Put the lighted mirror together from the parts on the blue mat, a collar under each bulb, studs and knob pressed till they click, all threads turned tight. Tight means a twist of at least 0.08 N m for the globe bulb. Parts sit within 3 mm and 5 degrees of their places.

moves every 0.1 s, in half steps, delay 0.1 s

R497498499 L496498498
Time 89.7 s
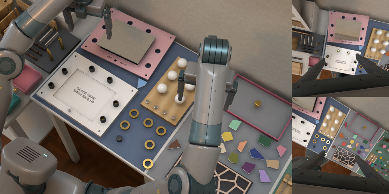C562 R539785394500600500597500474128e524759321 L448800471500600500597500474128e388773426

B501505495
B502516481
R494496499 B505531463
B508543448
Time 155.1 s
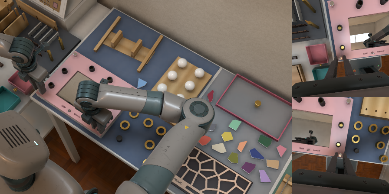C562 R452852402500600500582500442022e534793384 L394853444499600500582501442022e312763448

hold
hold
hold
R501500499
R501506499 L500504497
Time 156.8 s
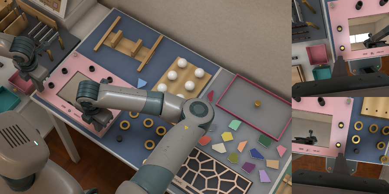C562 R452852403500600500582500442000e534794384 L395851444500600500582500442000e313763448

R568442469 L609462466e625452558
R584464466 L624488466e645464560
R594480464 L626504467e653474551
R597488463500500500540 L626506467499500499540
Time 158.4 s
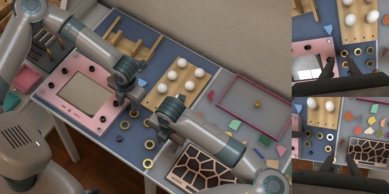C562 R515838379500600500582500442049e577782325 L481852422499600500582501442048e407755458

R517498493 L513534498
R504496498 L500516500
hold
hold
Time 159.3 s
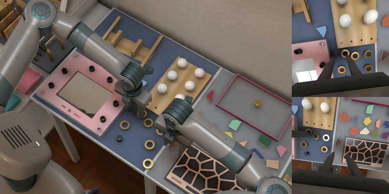C562 R519838378500600500582500442049e579782319 L484857421499600501582501442048e413760457

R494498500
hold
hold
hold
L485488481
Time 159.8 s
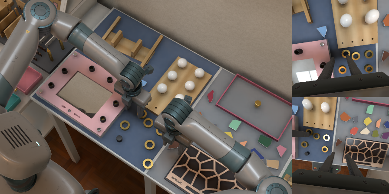C562 R519838378500600500582500442049e579782320 L484858422499600501582501442048e413760457

L472480462
L460480443
L456490439
L463504448
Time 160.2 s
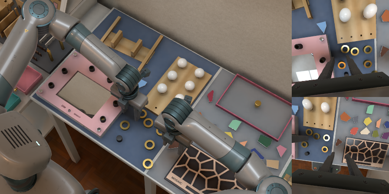C562 R519838378500600500582500442049e579782320 L480855416500600501582501442048e412758457

R497500500 L474512466
L486512482
hold
hold
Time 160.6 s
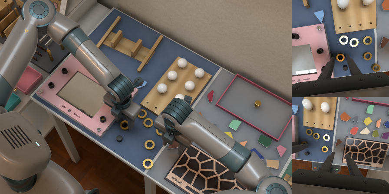C562 R519838378500600500582500442049e579782320 L475857409500600501582501442048e412759457

hold
hold
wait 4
L497512500e503506500
L499524501e506514500
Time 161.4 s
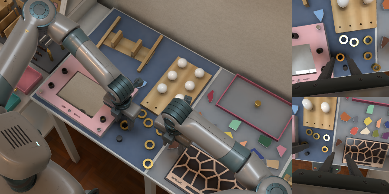C562 R519838378500600500582500442049e579782320 L475857409499600501582501442048e413759457

L497530500e504518501
L499524499
L499514499
hold
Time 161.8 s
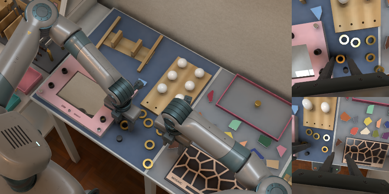C562 R519838378500600500582500442049e579782320 L475862409499600500582501442048e413761457

hold
hold
L497498500500500500482
hold
hold
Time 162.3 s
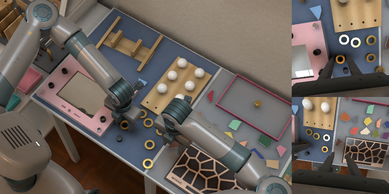C562 R519838378500600500582500442049e579782320 L475862409499600500582501442036e414762457

hold
R493500502 L497480500
R483504507 L497446500
R474508511 L478424510
R467512516 L446426527
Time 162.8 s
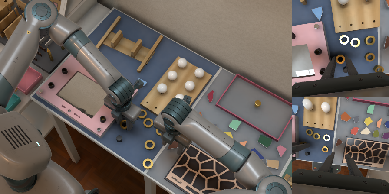C562 R518839379500600500582500442049e578782321 L475859409499600501582501442036e413759457

R463516518 L415446544
R459516522 L395470557e378476531
R459518522 L387488560e370488528
R459520522 L387496560e367498523
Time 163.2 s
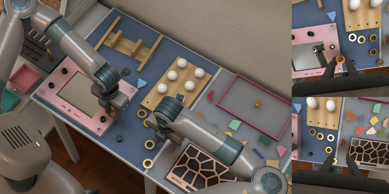C562 R512842382500600500582500442049e576785328 L463849416500600500582500442036e397752461

R459522519 L387500560e365506516
R460524518 L387500560e362504508
R463526518 L387498560e358504499
R466530517 L387498560e358508491
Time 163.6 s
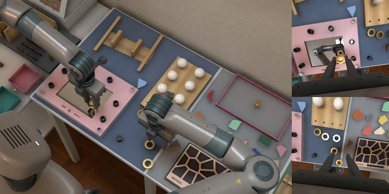C562 R504846386500600500582500442049e572789339 L440848429500600500582500442036e365752464

R471532514 L389498559e363512482
R478534510 L389500559e361516475
R486532506 L390500560e364518466
R493528502 L390502560e367522459
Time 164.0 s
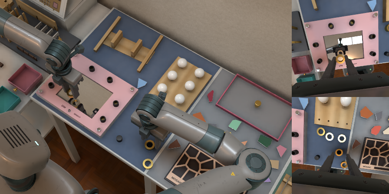C562 R499852389500600500582500442049e569793343 L420848440500600500582500442036e339755459

R497524500 L404506553e393522461
R500516497 L426514538
R500510497 L455516524
L478512510
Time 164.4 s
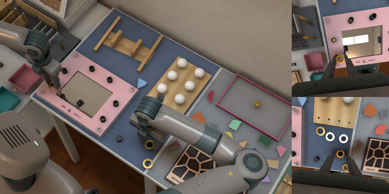C562 R498856389500600500582500442049e569795343 L405850449500600500582500442036e324758454

hold
hold
hold
hold
L503496497
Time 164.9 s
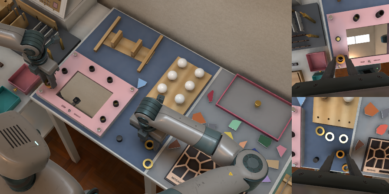C562 R498857389500600500582500442049e569796343 L402851450499600500582501442036e321759453

R503498497 L504496496
hold
hold
hold
hold
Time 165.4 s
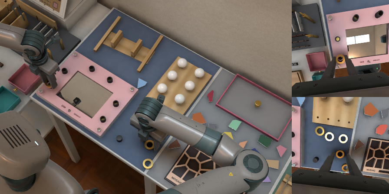C562 R499857389500600500582500442049e569796342 L403851450499600500582501442036e322759453

R500514500
R500526500
R499530499
R500524500
R500514497
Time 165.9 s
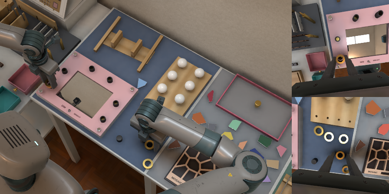C562 R499861389500600500582500442049e569798342 L403851450499600500582501442036e322759453

hold
hold
hold
R501498499501500501482
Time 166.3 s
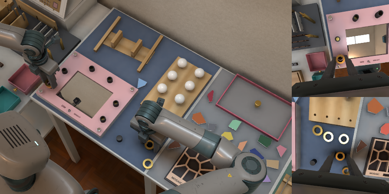C562 R498863389500600500582500442049e568799342 L403851450499600500582501442036e322759453

hold
hold
hold
R496480502
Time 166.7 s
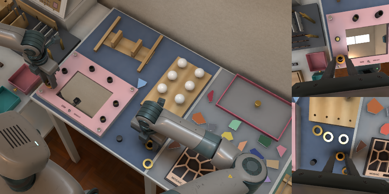C562 R499863389500600501582501442036e569799341 L403851450499600500582501442036e322759453

R495446506
R482428529e488450546
R464434562e469454577
R446458591e443472602
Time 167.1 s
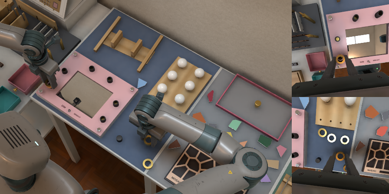C562 R496853394500600501582501442036e567793348 L403851450499600500582501442036e322759453

R435478606
R433490611
R433494611
R435494611
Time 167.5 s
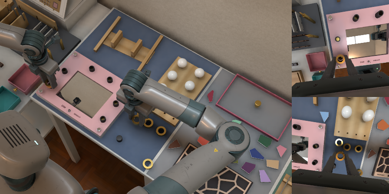C562 R484850414500600499582500442036e554791367 L403851450499600500582501442036e322759453

R435496611
R435496611
R434496613
R434496613
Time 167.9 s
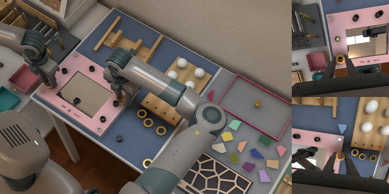C562 R474849432500600499582500442036e542790378 L403851450499600500582501442036e322759453

R435498611
R443506597
R457514575e424496542
R474516547
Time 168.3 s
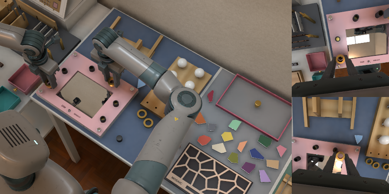C562 R462850451500600499582500442036e524789391 L403851450499600500582501442036e322759453

R488510522
hold
hold
hold
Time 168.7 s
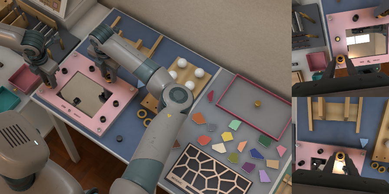C562 R460852456500600500582501442036e519789394 L403851450499600500582501442036e322759453

hold
L501498499
R501500496 L503500500
L501500501
hold
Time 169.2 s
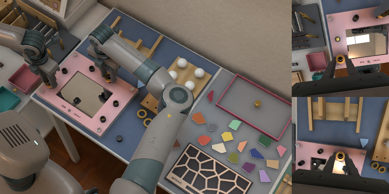C562 R460852456500600501582501442036e519789394 L403851450499600500582501442036e322759453

R500502497 L501500499
R500504497 L501504499
R500508497 L501508499
R501510499 L500510497
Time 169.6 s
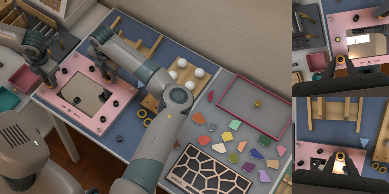C562 R460853456500600500582501442036e519789394 L403852450499600500582501442036e322759453

R501510499 L500512497
R500510497 L500512497
R500510497 L500512497
R500510497 L500510497
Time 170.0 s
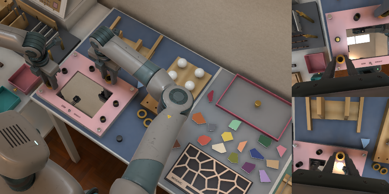C562 R460855456500600500582501442036e518791393 L403855450499600500582501442036e323761454

R503508497 L501508499
hold
hold
R500498497
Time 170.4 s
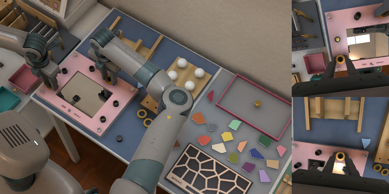C562 R460856456500600501582501442036e519791393 L403856450499600500582501442036e323762454

hold
hold
R500498497500500500512 L500500497500500500512
hold
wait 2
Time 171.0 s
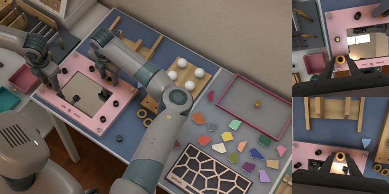C562 R460856456500600500582500442048e518792393 L403857450499600500582501442048e323762454

R507482493 L507480493
R517454483 L516450485e511472502
R539438465 L538438467e533460511
R563446441 L563450444e574460526
R583464422 L586474424e608470538
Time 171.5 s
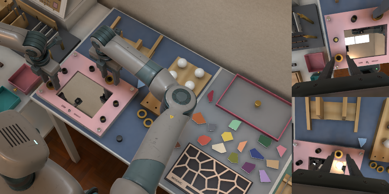C562 R464849452500600501582500442048e526787390 L407849447500600501582500442048e329756456

R594478415 L599492417e628480542
R597486412 L600502415e638486538
R596488411 L599504414e645490530
R594490410 L599504414e647490522
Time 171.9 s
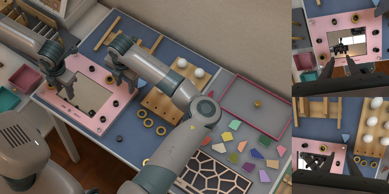C562 R478845439500600501582501442048e540787381 L422847435499600501582501442048e347753461

R594490410 L597504412
R596490411 L599504414
R596490411 L599506414
R594488413e574492397 L600506415
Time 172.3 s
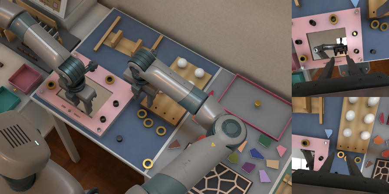C562 R495844424500600501582501442048e556787365 L439848420499600501582501442048e375751464

R594488413e565486397 L600504415
R594488413 L599504414
R593490411 L597504415e631504459
R591488413 L597504415
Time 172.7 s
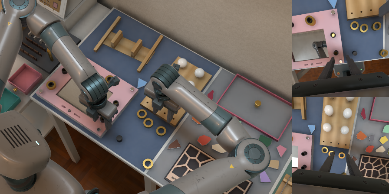C562 R513842408500600501582501442048e569785345 L458850404499600501582501442048e402753459

R593488414 L597504415
R593488414 L597504415
R593488414 L594506415
R589488416 L595508418
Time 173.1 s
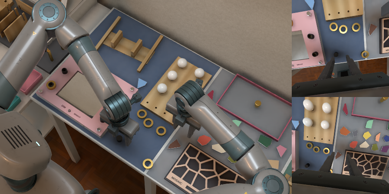C562 R530840393499600501582501442048e578784323 L476851389499600501582502442048e425754449

R585488420 L593512420e598524429
R570490434 L580520429e581524436
R547494453 L557528449e558530453
R525496475 L531528471e534524471
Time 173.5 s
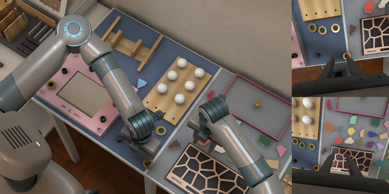C562 R546838378499600501582501442048e581781301 L493853375498600501582502442048e443758437

R509496490 L512518489
hold
hold
hold
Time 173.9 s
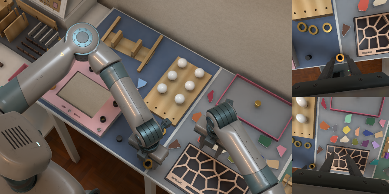C562 R549838375500600501582501442048e581781297 L497857371499600500582501442048e448761433

hold
hold
R496498502 L496498502
L494498500
hold
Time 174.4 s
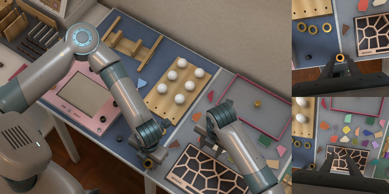C562 R549838375500600500582501442048e581781297 L497857371499600500582501442048e448761433

hold
R496498499
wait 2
L497512500
L497526500
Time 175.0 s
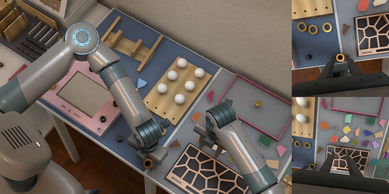C562 R549838375500600500582501442048e581781297 L497857371499600500582501442048e447761433

L497530500
L497524500
hold
hold
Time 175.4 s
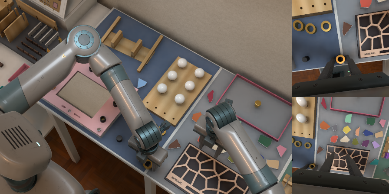C562 R549838375500600500582501442048e581781297 L497863371499600500582501442048e448764433

hold
L497498497500500500482
hold
hold
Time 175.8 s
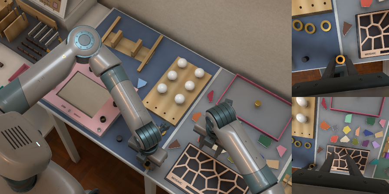C562 R549838375500600500582501442048e581781297 L497863371499600500582501442036e448764433

L497498500
L497492500
L495462503
R496498502 L488430511
R484498509500508500500 L465424539
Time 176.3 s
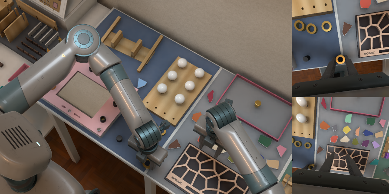C562 R549838375500600500582501442048e581781297 L496859372499600500582501442036e448763433

R470500519500516500500 L439440569
R455502529499524499500 L419468591e402468573
R447504536499528499500e496504561 L411486600
R444504539500530500500e495502563 L409496599
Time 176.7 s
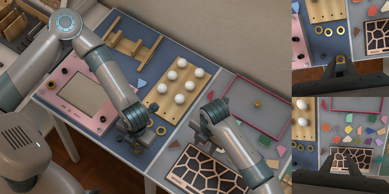C562 R544839379500600500575500434048e581782302 L486850384500600500582500442036e435755443

R445504537501530499500 L410496597
R444504536501530499500 L410496597
R443504537500530500500 L411496600
R443504537501530501500 L409498601
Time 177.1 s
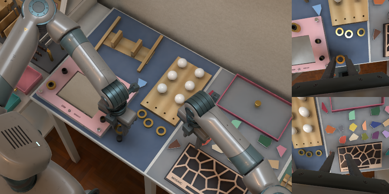C562 R534840386501600500561500421048e580782314 L470849402500600500582500442036e414753455

R444504539501530501500 L409498601e366500539
R443506537500532500500 L409498599e366498530
R444506536500532500500 L411498600e365500522
R445506534500530500500 L411498600e366504515
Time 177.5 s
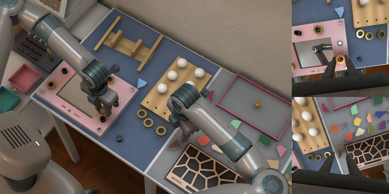C562 R523842394500600500542500409048e576784329 L452849423500600500582500442036e383753463

R448506534500530500500 L411498600e364506508
R454508531500530500500 L411496600e372508499
R459512528500530500500 L411498600e375510493
R460522526501524501500 L412496598e383508487
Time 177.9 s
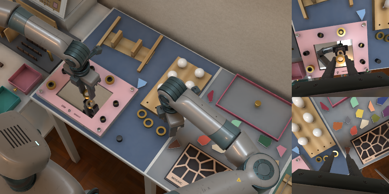C562 R515843400500600500524500403048e572786339 L436849441500600500582500442036e359754464

R460534526501516501500 L412496598
R471552517500508500500 L412500598
R484560509501504499500 L416504594
R494554500 L431510578
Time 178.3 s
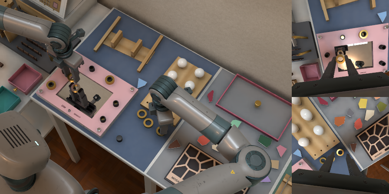C562 R509852403500600500517500401048e569791344 L421849459500600500582500442036e339757460

R500540497 L449516554
R501522499 L472514528
Le496500499
R501500499
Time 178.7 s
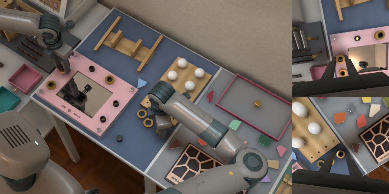C562 R509857404501600500517500401048e569795343 L414852467499600500582500442036e333760458

hold
hold
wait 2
L503498497
R503498497
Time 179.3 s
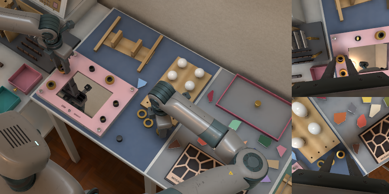C562 R509857404501600500517500401048e569795343 L414852467499600500582501442036e333759458

L503498497
hold
hold
hold
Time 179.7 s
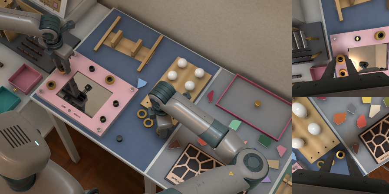C562 R509857403501600500517500401048e569795343 L414852466499600500582501442036e334759458

R500512497
R498524496
R500530494
R498524496
R500514497
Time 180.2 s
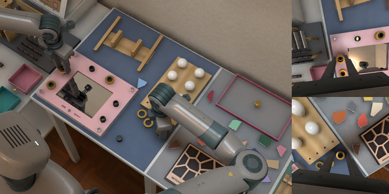C562 R509861403501600500517500401048e569797343 L414852466499600500582501442036e334759458

hold
hold
hold
R500498497500500500482
hold
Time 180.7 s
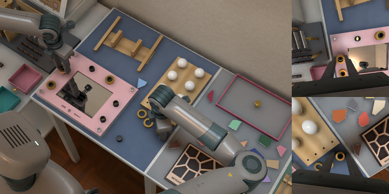C562 R509863403501600500517500401048e568798342 L414852466499600500582501442036e334759458

hold
hold
R495484503500494500500
R482460511500482500500
